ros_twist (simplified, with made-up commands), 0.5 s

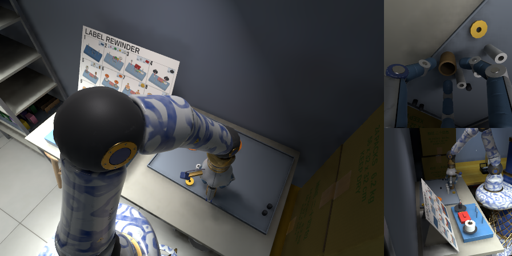R 306 -244 57, 1 0 -100, 99 -16 1, 43, tips 0 -30 147, 26 14 146, -26 15 147. Camera -12 -192 756, 61 5 -79, 12 -99 4

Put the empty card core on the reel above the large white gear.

twist: {linear: {x: 0.000, y: -0.001, z: -0.022}, angular: {x: 0.00, y: 0.00, z: 0.00}}
gripper: {position: 0.040}
thumb: {thumb_x: 0.000, thumb_y: 0.005, thumb_z: 0.000}
index: {index_x: -0.006, index_y: -0.002, index_z: -0.001}
middle: {middle_x: 0.007, middle_y: -0.004, middle_z: 0.000}
